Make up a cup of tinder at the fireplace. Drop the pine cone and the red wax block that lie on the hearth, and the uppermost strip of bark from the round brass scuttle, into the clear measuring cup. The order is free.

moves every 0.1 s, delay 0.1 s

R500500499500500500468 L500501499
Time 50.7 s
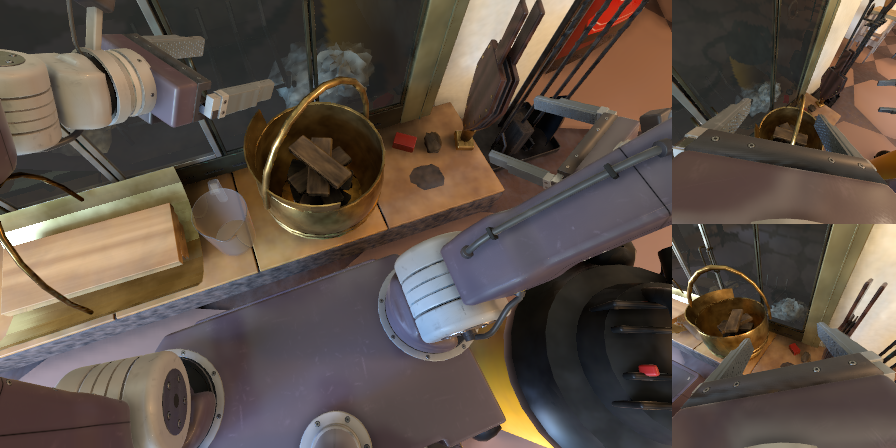C567 R576629351440541569565473571110e576554289 L467598353545553571581508442110e447540242

R498503503 L495500498500499500500
R494507508499499499500 L487500498500497500500
R487514517497498497500 L474499497501494500500
R480521527495496495500 L461498496501490501500
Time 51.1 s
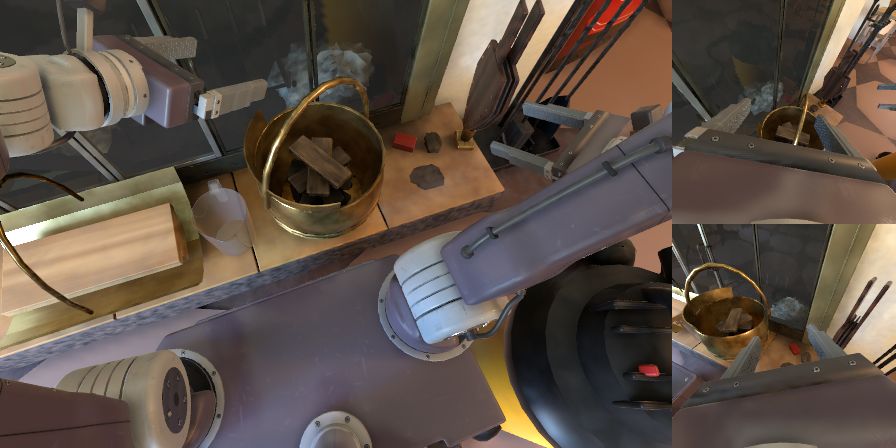C567 R574631354440542568564474573078e576555290 L463598353543553573583508445110e447540241

R475526534494496494500 L451498495501488501500
R473528537494496494500 L446497494501487501500
R471529537494496493500 L445497493501486501500
R471529536494496492500 L445497492501485501500
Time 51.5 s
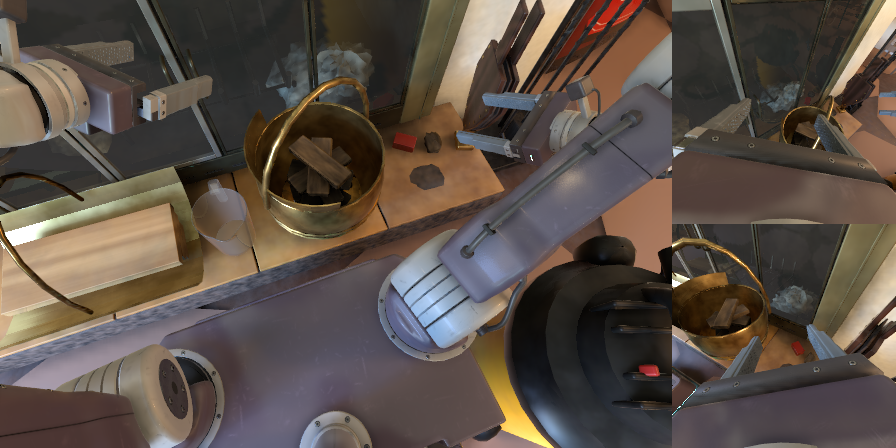C567 R564642369439553560556476579078e573556301 L442596351529552580591509460110e449540239

R472531535494497491500 L444497491501485501500
R472532535493497490500 L444496489501485502500
R474534533491497488500 L445496488501485502500
R478535529490498485500 L445496486501485501500
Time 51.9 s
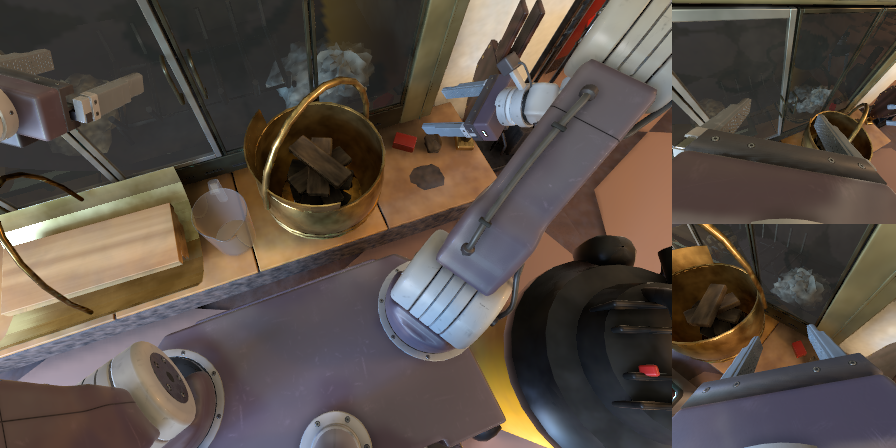C567 R552656385444566549548478585078e567560315 L419594347511551585597512480110e451540239

R483535525490499484500 L445495484501485501500
R487534521490499483500 L445494482501484502500
R493537519491498483500 L448493479502483502500
R498540519491498483500 L451492476502483502500
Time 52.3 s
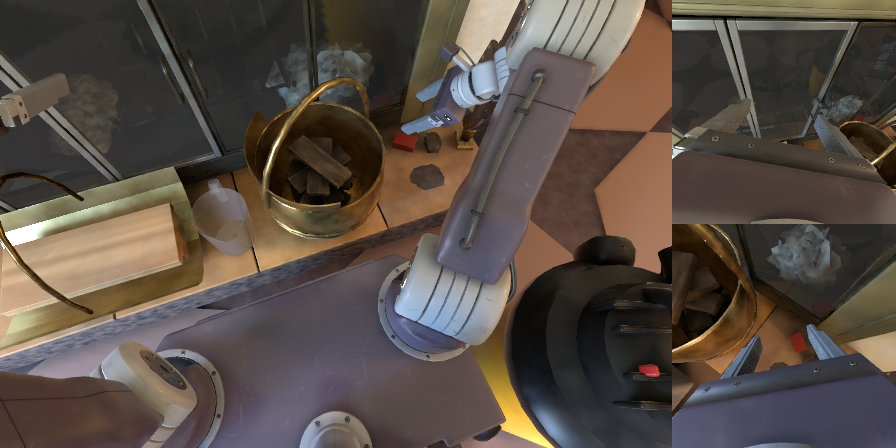C567 R545671395460585535540482590078e557565327 L397592341491550586599513502110e451540241

R505543519492498484500 L461492475502485503500
R512545521492498485500 L473492476501487503500
R514543518494498488500 L484494482501490502500
R511536514496499491500 L492497489
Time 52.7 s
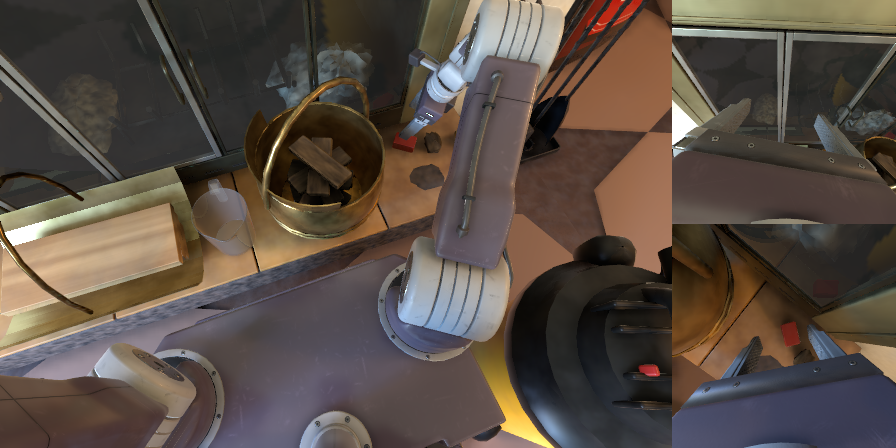C567 R548690405478595522533486593078e552579339 L383588331472547584596517522110e455540240

R506524508498500494500 L496500494500498500500
R503514503500500497500 L498501497500499500500
R501506500
hold
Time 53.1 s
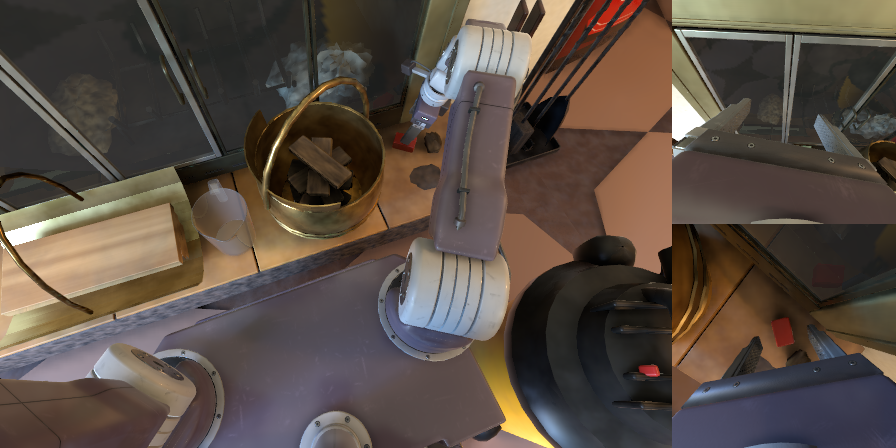C567 R550699408484597519531487594078e550592344 L381587330470547583595517525110e456541239

R500500499 L499502497
hold
hold
hold
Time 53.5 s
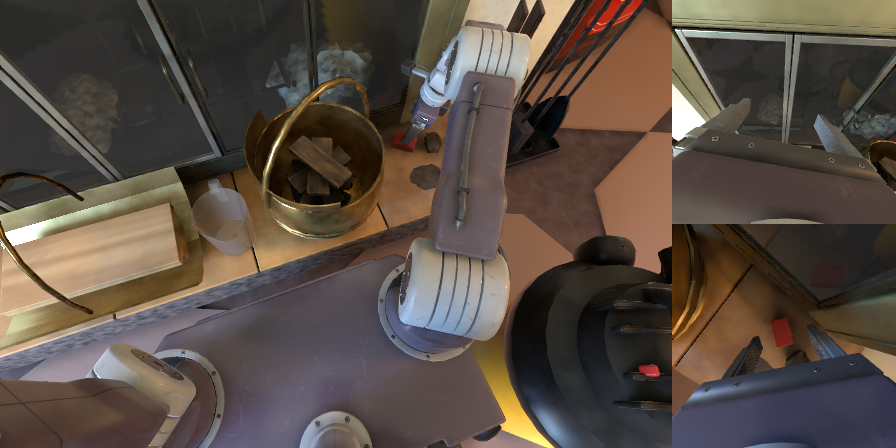C567 R550699408484597519531486594078e550592344 L381587330469547583595517525110e456541239

hold
R500499497 L498502497
hold
R499500497 L499502497
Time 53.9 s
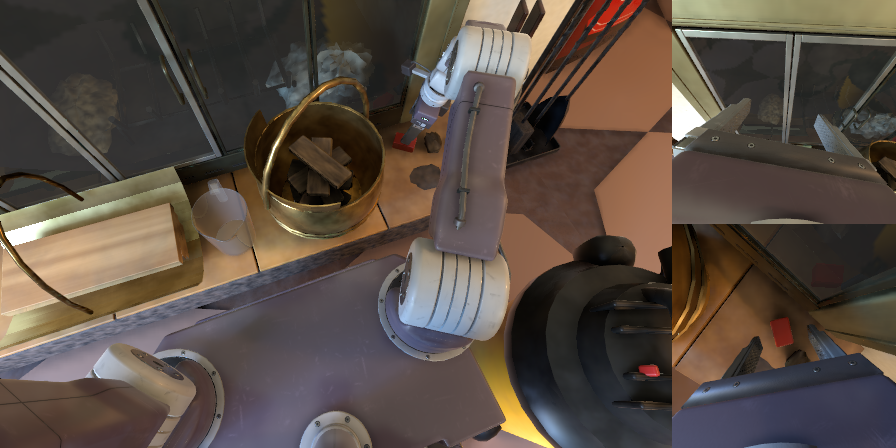C567 R550699408484597519531486594078e550592344 L381587329469547583595517525110e456541239

hold
hold
R499506499
R498514500500499499500
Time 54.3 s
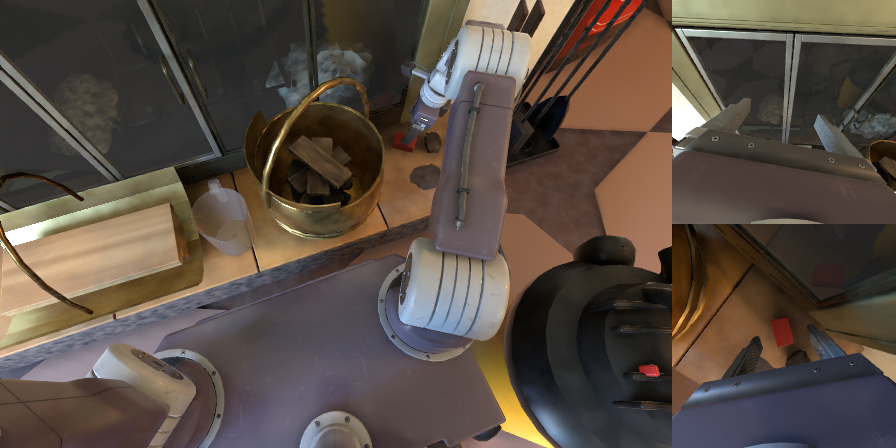C567 R550699408484597519531486594078e550592344 L381587329469547583595517525110e456541239

R497524500
R497530499
R497528499
R498521498
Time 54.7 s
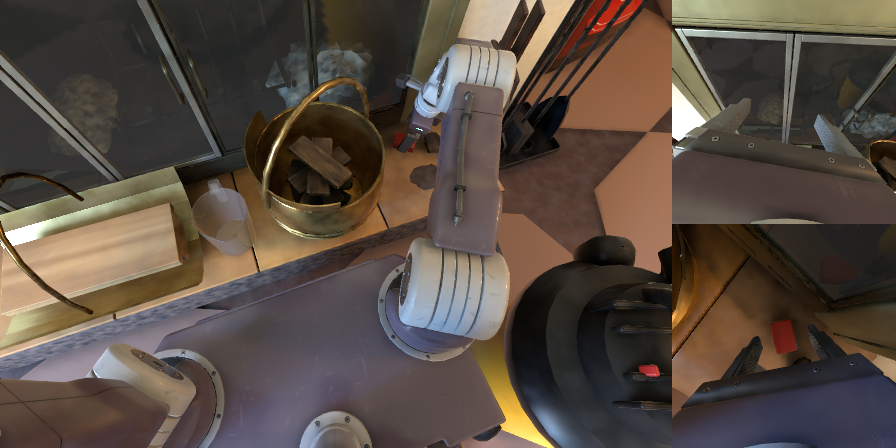C567 R549710409485597519530487594078e550600346 L381587329470547583595517525110e456541239

R499513498
R499506498
R499502497
hold
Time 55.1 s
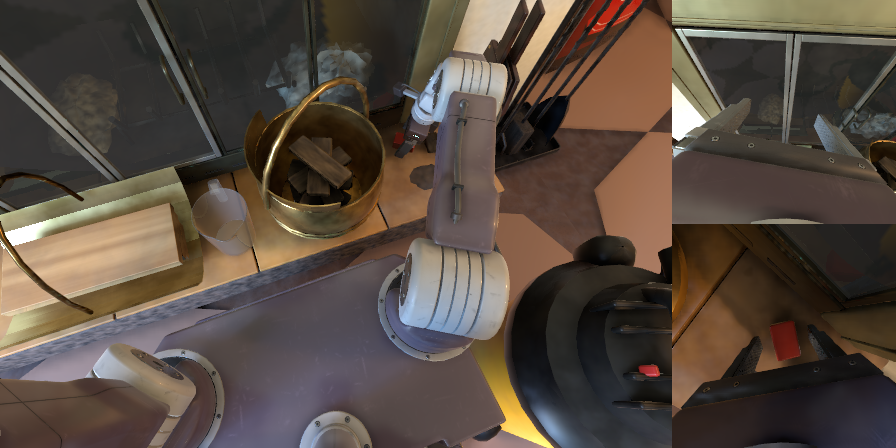C567 R549715409485597519531486594078e549606347 L381587329469547583595517525110e456541239

hold
R500499498
R500499498500499500460
R500499498500499500460
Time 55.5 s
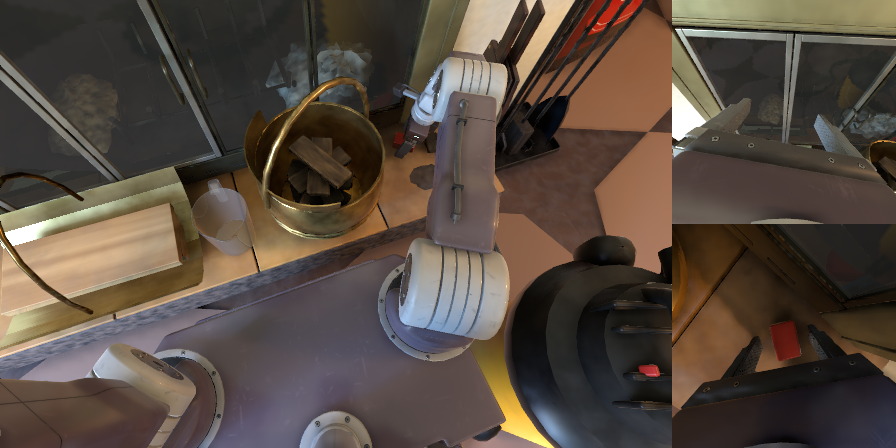C567 R549716409485597519530486594078e549606347 L381587329469547583595517525110e456541239

R500499498500500500460
R499499497500500501460
R499500497501500501490
R499500497501500500490
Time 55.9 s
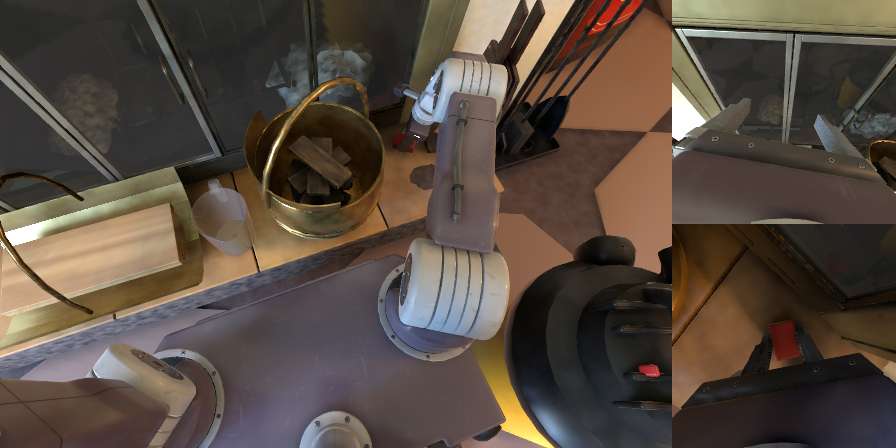C567 R549716409484597519530487594041e550606347 L381587329469547583595517525110e456541239

R500500498500500500490
hold
R500499498
R499496497
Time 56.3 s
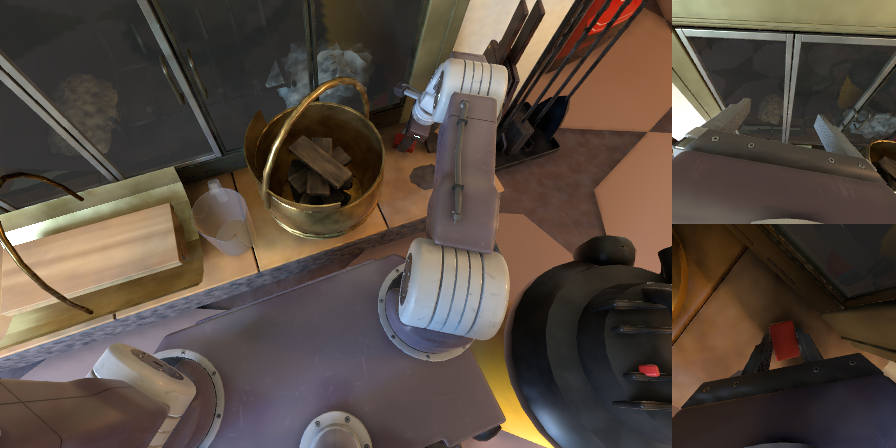C567 R549716409484597519530486594041e550606347 L381587329469547583595517525110e456541239

R499490498
R498477498
R498464496501500501500
R495453494503500503500
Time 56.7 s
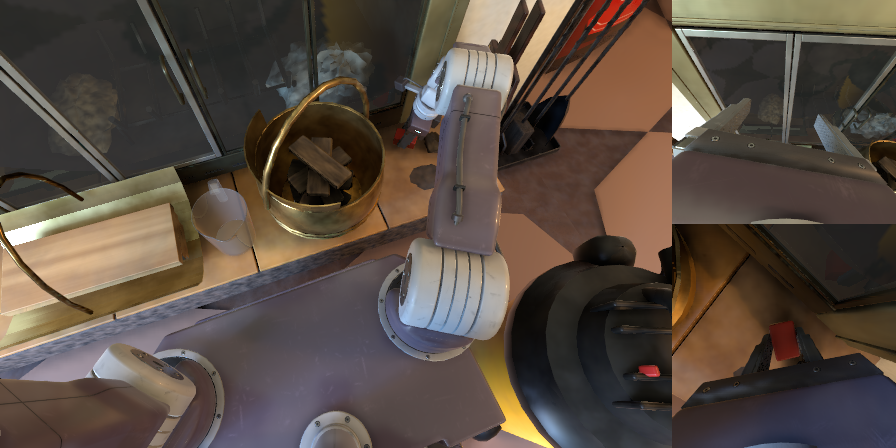C567 R548709409484597519530486594041e550602346 L381587329469547583595517525110e456541239

R491447493505500505500
R487445493506500506500
R485445494506500506500
R484445494507500506500
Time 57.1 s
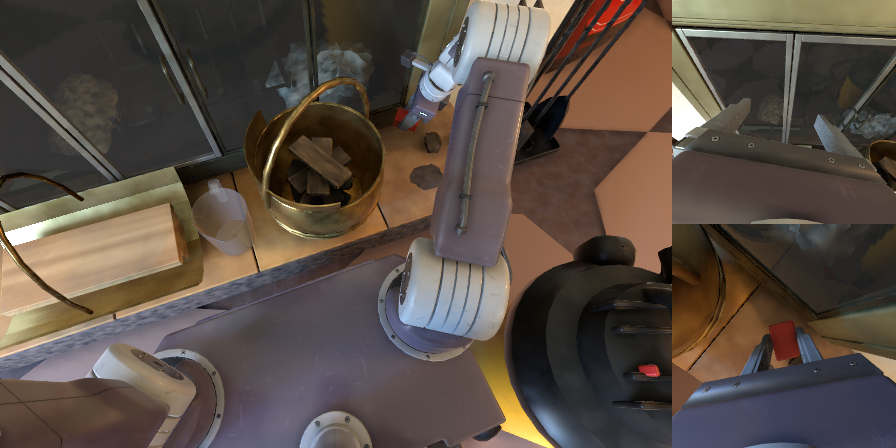C567 R545686407479594527532480593041e549581340 L381587329469547583595517526110e456541239

R483445493507499507500
R482446493508499507500
R481447493508500507500
R479446493508500507500
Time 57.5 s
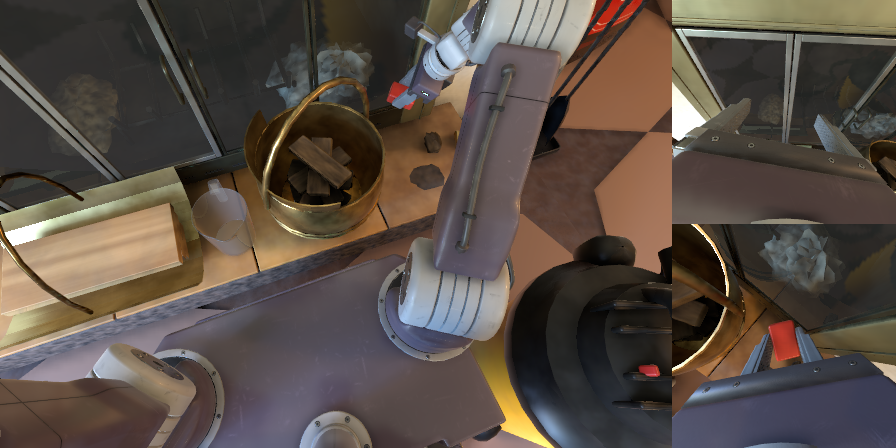C567 R538663404471588538534473590041e547564329 L381587329469547583595517526110e456541239

R478447493509499508500
R476448492509499508500
R474449491509499507500
R470451490509498507500
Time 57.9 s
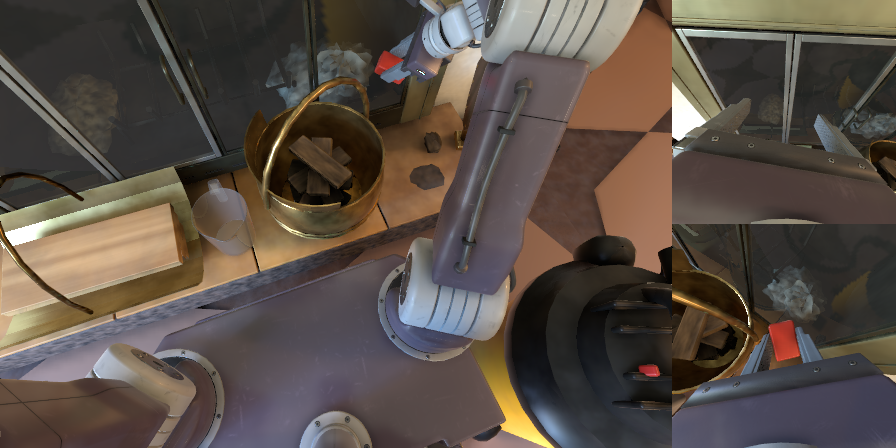C567 R528640402462579548537465586041e544552315 L381587329469547583595517526110e456541239

R466454489509498507500
R461460486508497507500
R457466484506497506500
R453475482504496505500
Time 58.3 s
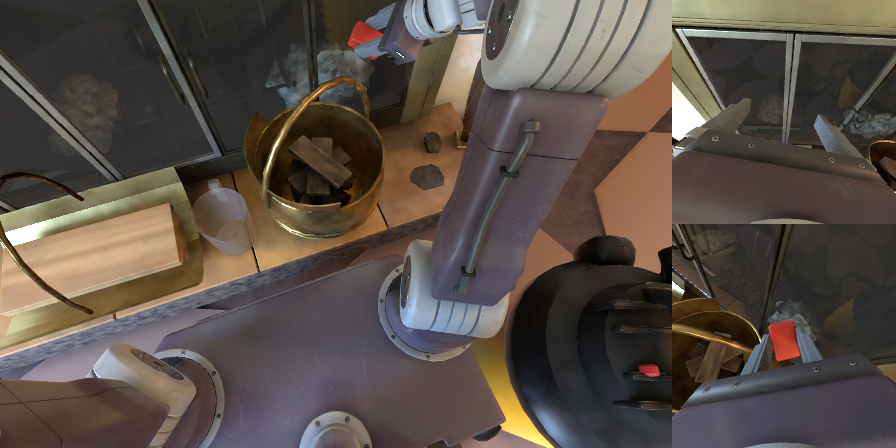C567 R513622397454569556538458582041e539544301 L381587329469547583595517526110e457541239

R449484481502495504500
R448492479499494503500
R448498477497494502500
R448504474496494500500
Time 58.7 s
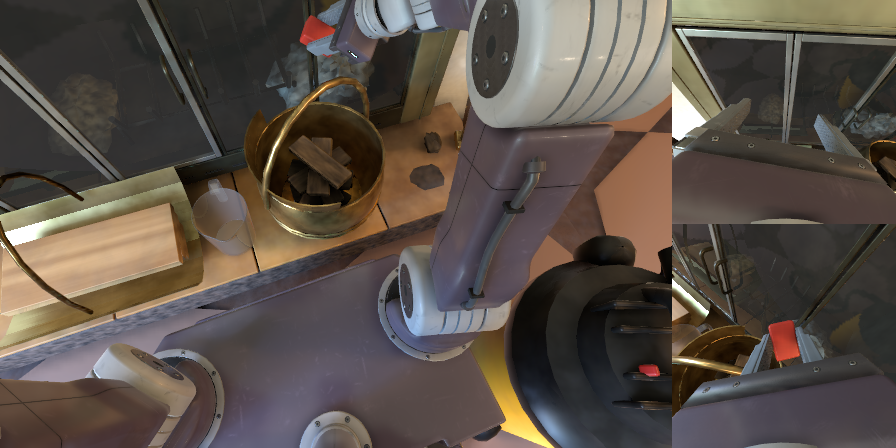C567 R491615389447566554534459584041e534542292 L381587329469547583595517526110e457541239

R449509472495493499500
R452515471493493497500
R454520470491493496500
R456523469490493494500
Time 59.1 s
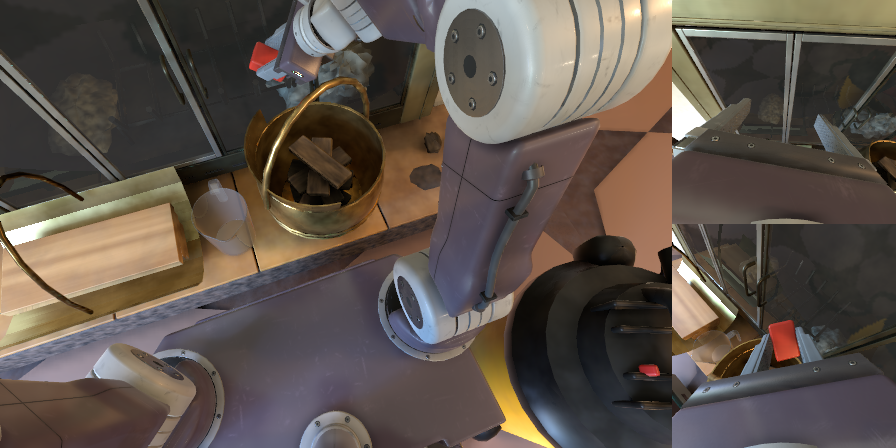C567 R470620378445572543525465590041e530542291 L381587329469547583595517526110e457541239

R459526468490493492500
R462530467489494490500
R464533467489495489500
R467535467489495487500
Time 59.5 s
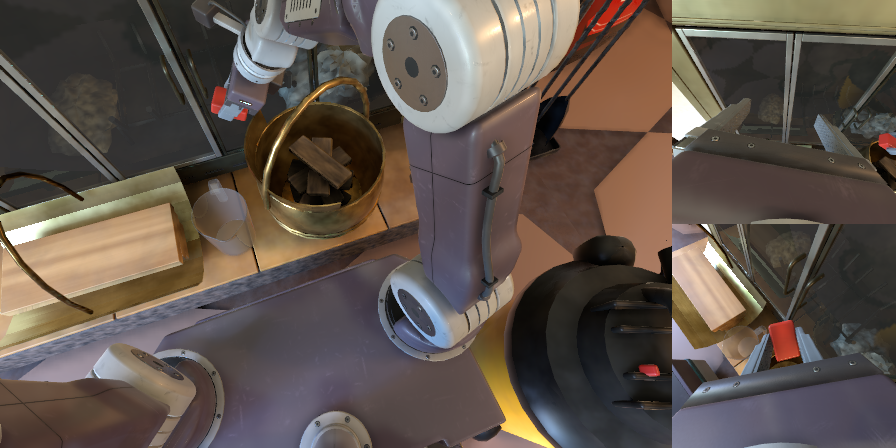C567 R453631364452584526513478597041e522544296 L381587329469547583595517526110e457541239

R471536467489496486500
R477538468490498484500 L499501498500500500500
R482540470491499483500
R488542472493499483500
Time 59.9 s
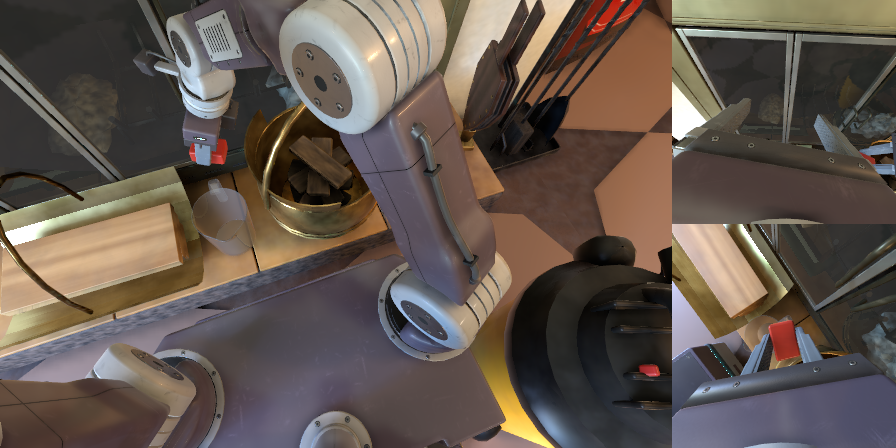C567 R441647351471595510505491599041e507551303 L381587329469547583595517526110e457541239

R494543475494500484500
R497539481495500488500
R500533487497500491500
R501521492499500495500
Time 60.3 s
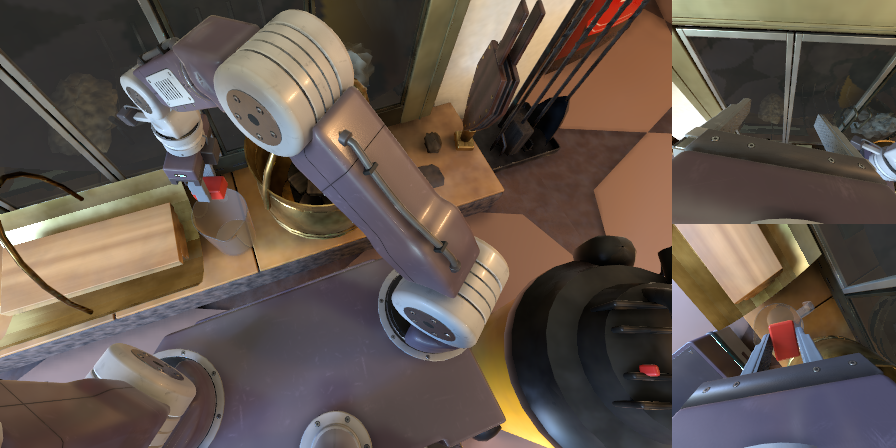C567 R439664342493600501503499600041e492563307 L381587329469547583595517526110e457541239

R500510496500500498500
R500504498
hold
hold
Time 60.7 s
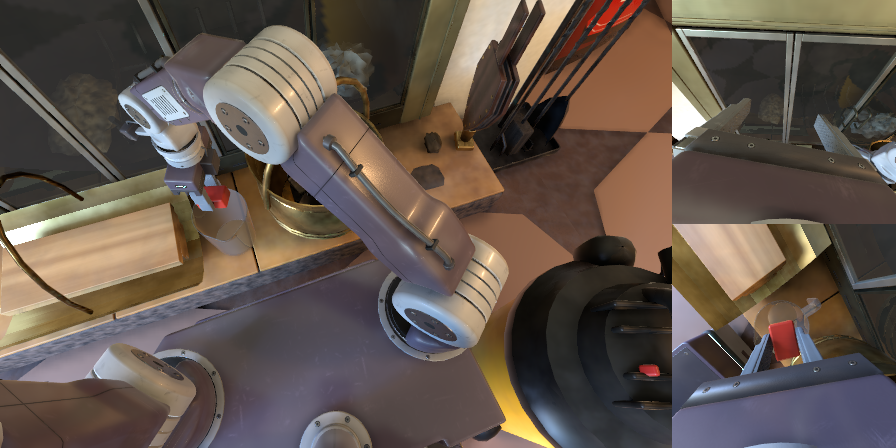C567 R439669340496600501503500600041e488567307 L381587329469547583595517526110e457541239

hold
R500505498
R500512497500501500500
R500524496
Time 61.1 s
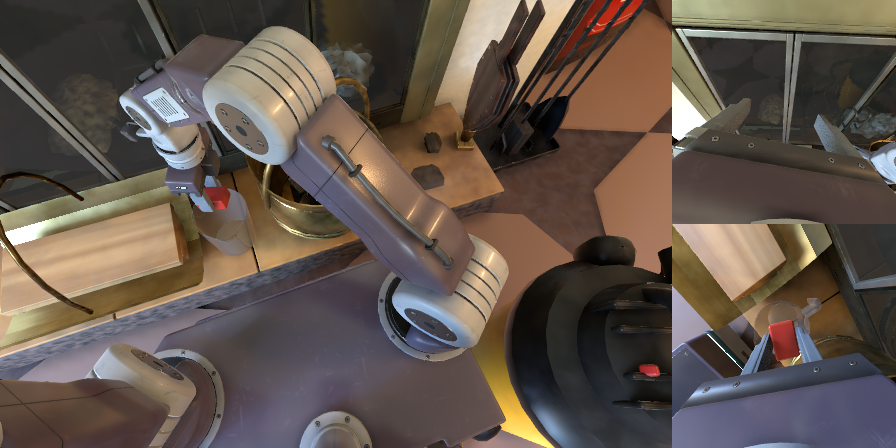C567 R439670340496600501503500600041e488567307 L381587329469547583595517526110e457541239

R500533496500500499500
R500538498
R500539499500500500500
R500539499
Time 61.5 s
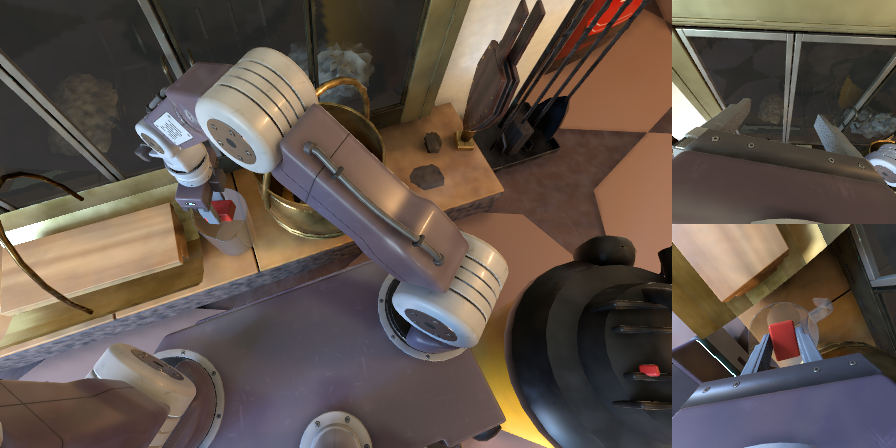C567 R438684339497600500504500600041e484574310 L381587329469547583595517526110e457541239

R499538499
R500535499
R500531499
R500524499
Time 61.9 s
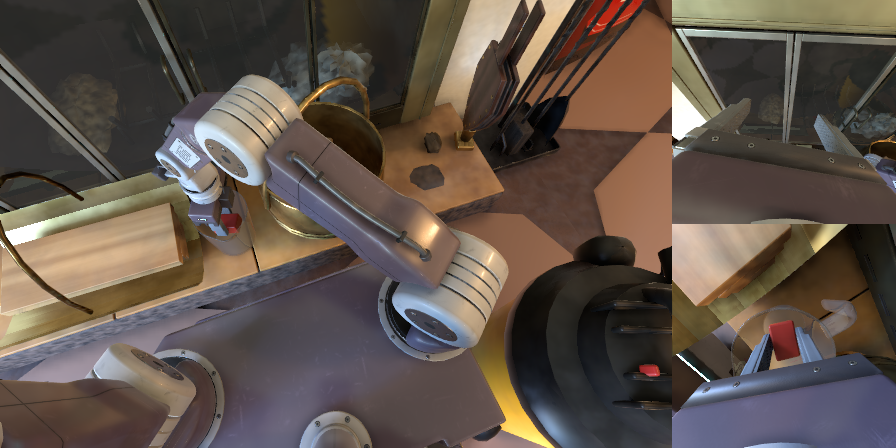C567 R438700339497600500504500600041e479585312 L381587329469547583595517526110e457541239

R500518499
R500511499
R501507499500500500510
R501503499500500500509
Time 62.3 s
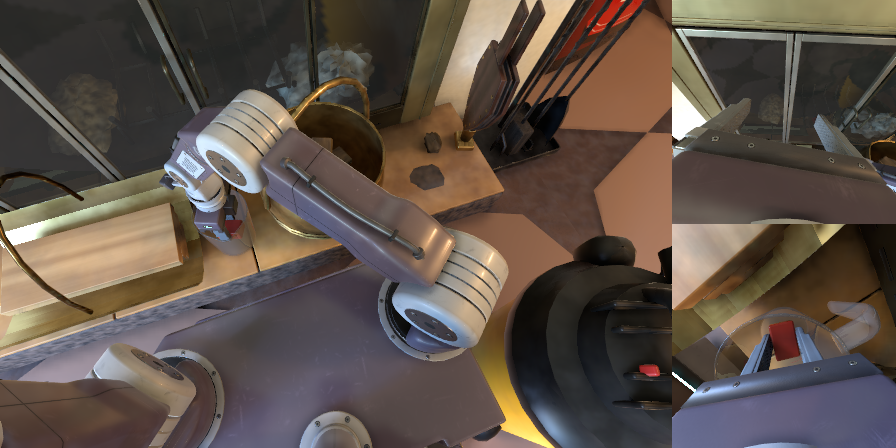C567 R438707339497600500504500600041e478591314 L381587329469547583595517526110e457541239

hold
hold
hold
hold
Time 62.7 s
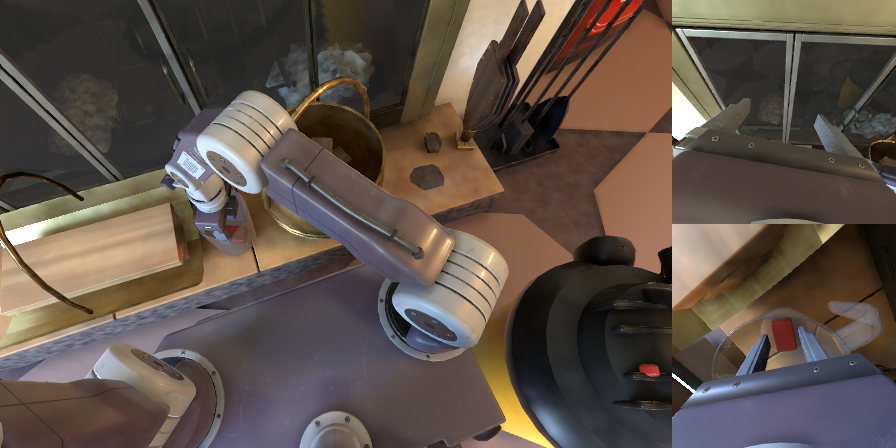C567 R438707339497600500504500600050e477592314 L381587329469547583595517526110e457541239

R501497500
R501491500
R501478499
R501466499
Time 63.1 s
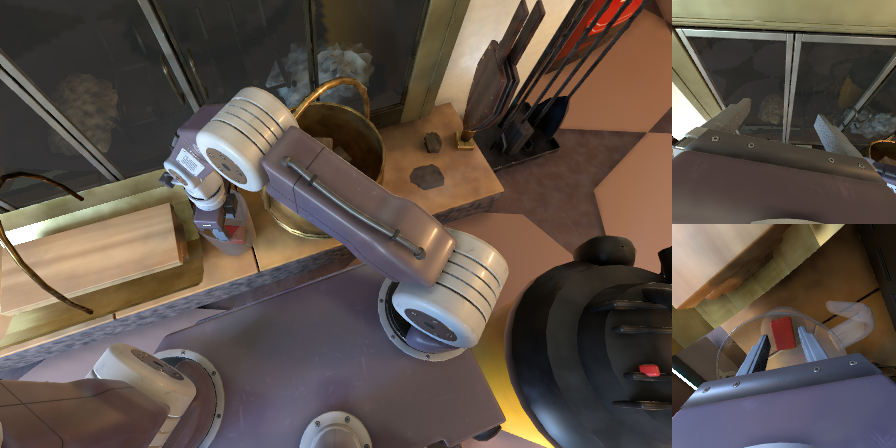C567 R438704339496600500504500600050e478590314 L381587329469547583595517526110e457541239

R501455499
R502449499
R502447500500500500500
R503447502500501501516
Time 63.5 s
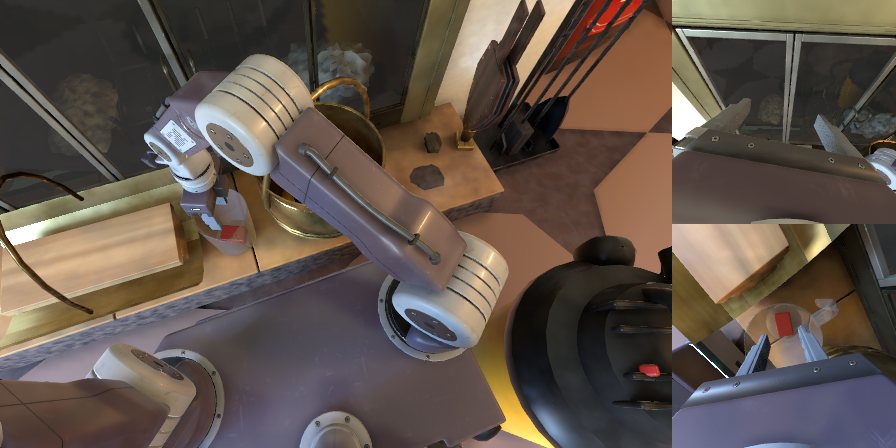C567 R438684340496600500504500600050e483577311 L381587329469547583595517526110e457541239

R506449509501503505500
R509451516501505509500
R513453521501506512500
R515455523502507514500
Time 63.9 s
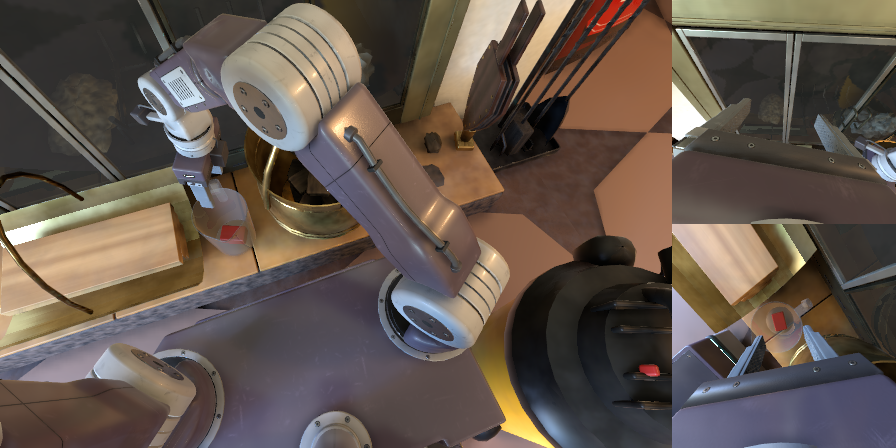C567 R441662345486599502509500600066e493562308 L381587329469547583595517525110e457541239

R518457525503508515500
R522459526503508515500
R525462526504509515500
R527464526505510515500
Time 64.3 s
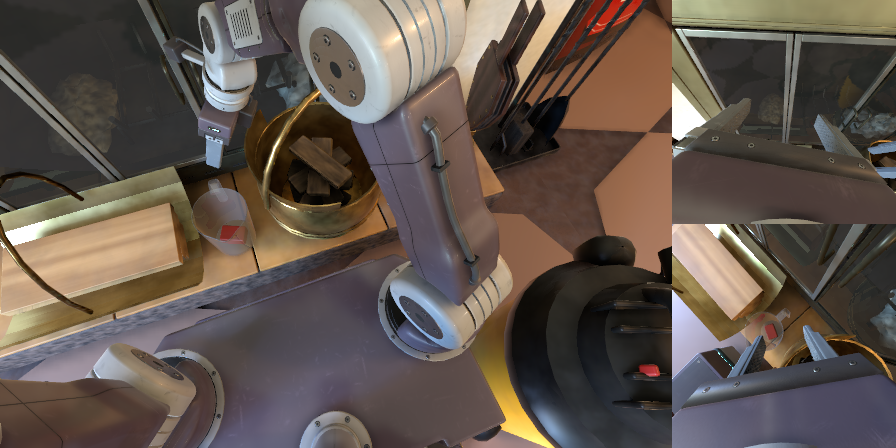C567 R450644356464593509521499598066e510551304 L381587329469547583595517525110e457541239

R529465526505510514500
R532467526505510513500
R535469525505511513500
R537471525505512513500
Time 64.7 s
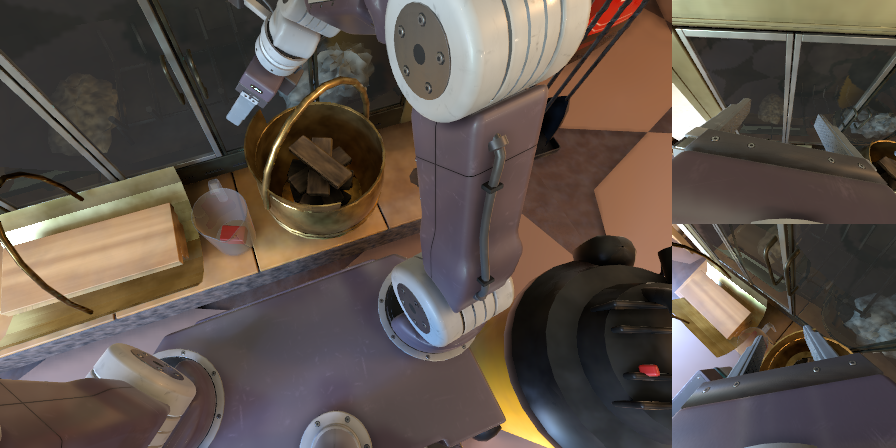C567 R463628368447582522536498593066e524544298 L381587329469547583595517525110e457541239

R540474524505512512500
R543477523505512511500
R545481523506513509500
R547485522505514508500
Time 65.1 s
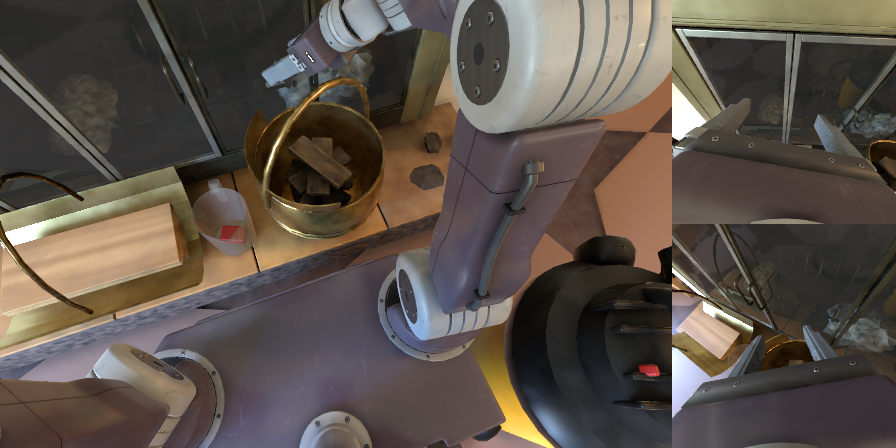C567 R481617378439569538553500585066e532542292 L381587329469547583595517525110e457541239

R550491520504514507500
R551497519504514507500
R551505517504514506500
R551513515503513504500
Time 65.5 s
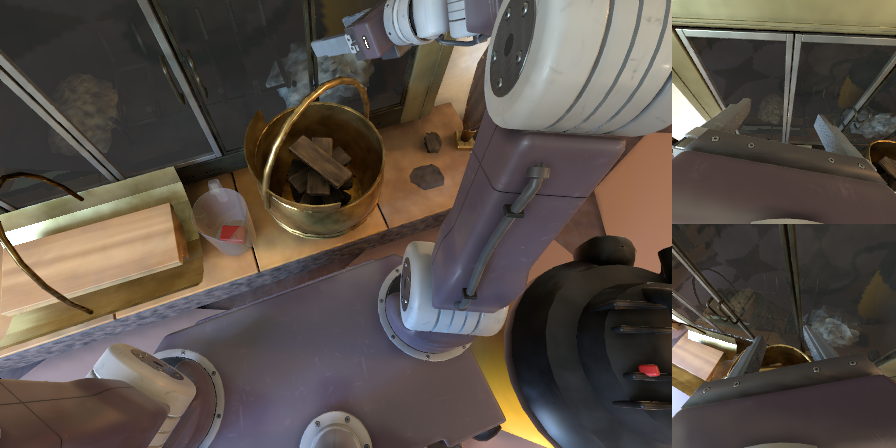C567 R503613387441559555569501572066e536541291 L381587329469547583595517525110e457541239

R548522513501513503500
R546530511500513502500
R542536509500512501500
R538541508500511501500
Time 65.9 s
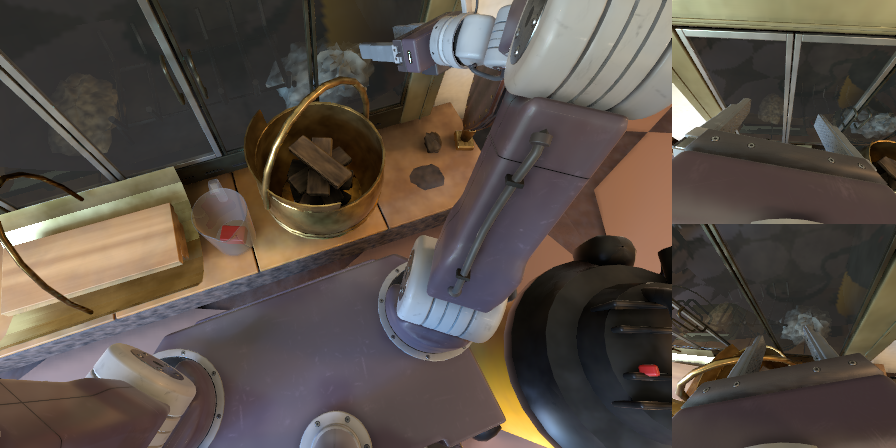C567 R524623393450555567581503558066e542543297 L381587329469547583595517525110e457541239

R533545507499511501500
R530548505499511501500
R527550504499511500500 L499502498
R526551504499511500500
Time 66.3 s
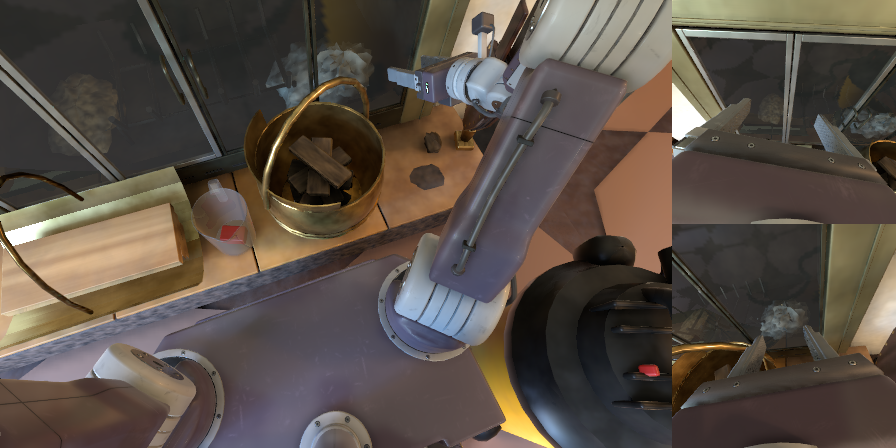C567 R538641396460554574590505544066e550549309 L381587329469547583595517525110e456541239

R524551504499510499500
R523552503499510499500
R521553503499511499500
R520553502499511499500
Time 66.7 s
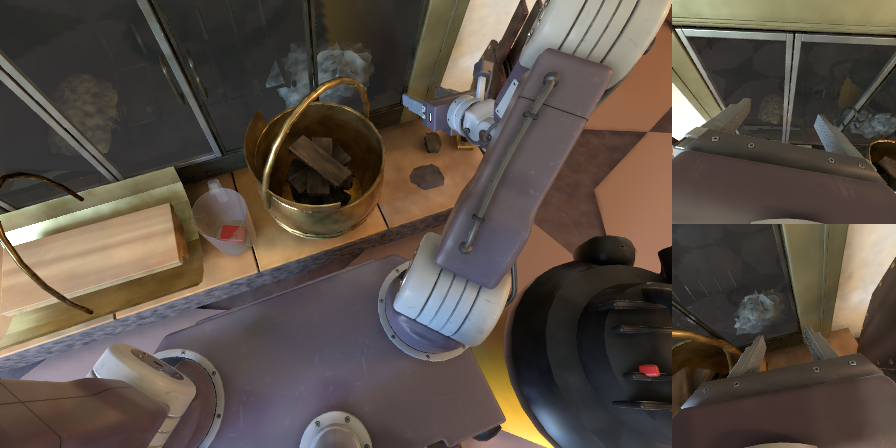C567 R550662399473555579595505530066e559562322 L381587329469547583595517525110e456541239

R520553502500511499500
R521552503500511498500
R522551504500510498500
R521547504501509498500
